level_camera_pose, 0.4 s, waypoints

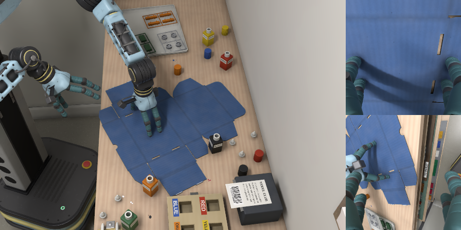R -290 938 847, 53 85 5, -84 53 -8, 112, tips 19 -66 131, 19 66 131, -19 66 131, -19 -66 131. L -92 1068 885, 0 100 0, -48 0 88, 112, tips 19 66 131, 19 -67 131, -19 -67 131, -19 67 131. Base. Camera 1903, 0 77 64, 100 0 0
R428735462553585505416553492112t500500500i500500500m500500500r500500500 L477767471500600500452500588112t500500500i500500500m500500500r500500500 B500500500

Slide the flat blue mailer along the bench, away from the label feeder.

L478768483500600500461500592112i500501500m500501500r500498501
